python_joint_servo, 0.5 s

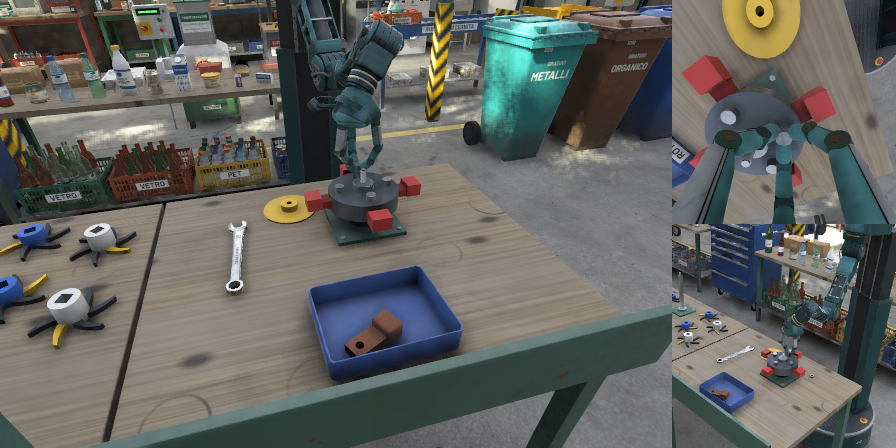R joints -29 31 90 -38 -102 -123, 526 170 121, 1 0 -100, -74 67 0, 13, tips 0 -15 152, 13 7 151, -13 7 152. Torso joints 692. Base. Camera 1281 190 478, -82 -8 -57, -7 100 -3
arm.servo_j([-0.505, 0.534, 1.565, -0.671, -1.773, -2.150])
arm.gripper.move(0.013)
arm.move_thumb(0.000, -0.015, 0.152)
arm.move_index(0.013, 0.007, 0.151)
arm.move_middle(-0.013, 0.007, 0.152)
torso.move(0.692)
base.move(0.000, 0.000, 0.000)

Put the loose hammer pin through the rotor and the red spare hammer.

arm.servo_j([-0.505, 0.529, 1.556, -0.669, -1.761, -2.140])
arm.gripper.move(0.020)
arm.move_thumb(0.000, 0.012, 0.135)
arm.move_index(-0.017, -0.011, 0.126)
arm.move_middle(0.018, -0.014, 0.126)
